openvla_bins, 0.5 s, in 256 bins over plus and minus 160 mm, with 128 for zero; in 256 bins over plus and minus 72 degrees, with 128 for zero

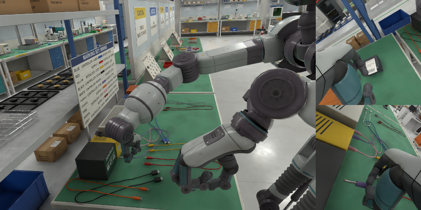R -119 249 1022, 1 91 41, 37 -38 85, 0, tips 24 44 133, 29 64 135, 9 55 84. L 96 185 477, 4 92 40, 100 -6 2, 10, tips 24 -37 133, 26 -80 135, 9 -54 93. Base. Camera 675, -5 -91 -40

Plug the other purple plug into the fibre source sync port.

115 128 131 128 129 130 0 128 128 128 128 128 128 128 128 128 128 128 128 128 128 128 20 128 128 128 128 128 128 128 128 128 128 128 128
